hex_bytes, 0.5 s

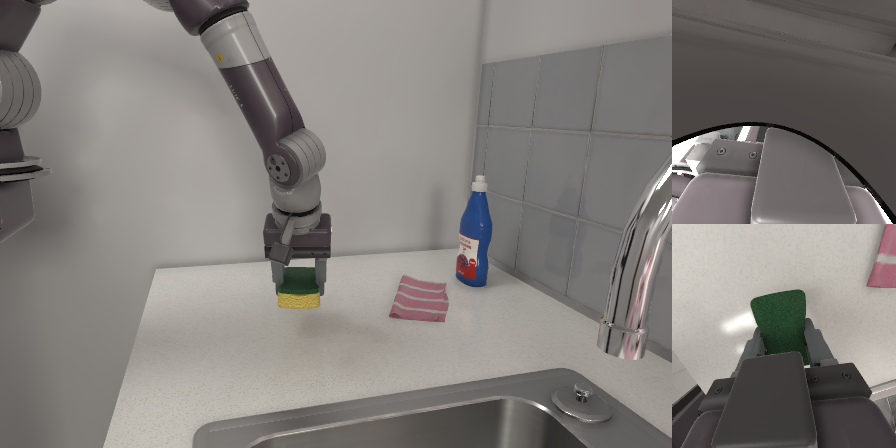R -51 270 683, 0 93 36, 100 -1 2, 53. L -670 58 813, 0 100 0, 96 0 27, 94. Camera 347, 0 24 97, 100 -2 0

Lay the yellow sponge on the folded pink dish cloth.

AEBD9193F6E27F5A9D74C800800800800800800000
